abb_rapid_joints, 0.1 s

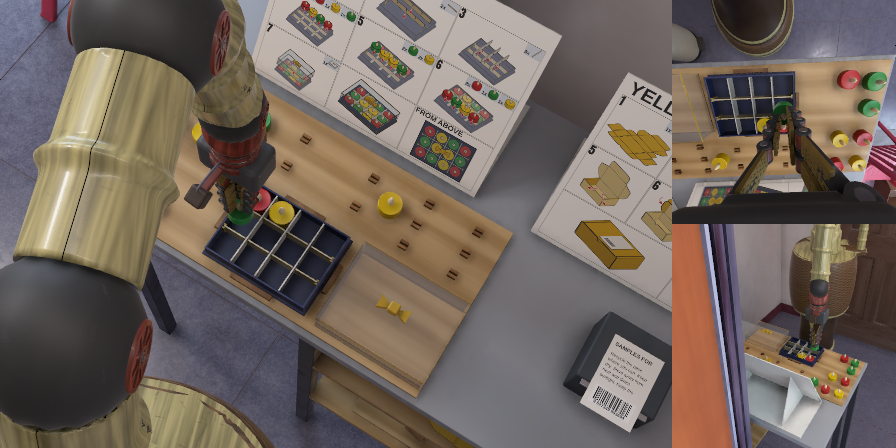R joints 0 23 52 90 2 15 19, 503 5 102, 1 1 -100, 34 94 1, 9. Torso joints 410. Camera 2 -177 1347, 37 3 -93, 20 -98 5
MoveAbsJ [-0.3,22.8,51.6,89.7,1.8,15.2,18.5], vmax, fine, tool0;
g_MoveTo 8.9;
Set_torso [409.8];

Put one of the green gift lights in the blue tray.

MoveAbsJ [5.9,23.8,50.9,88.6,-0.1,16.0,14.2], vmax, fine, tool0;
g_MoveTo 6.6;
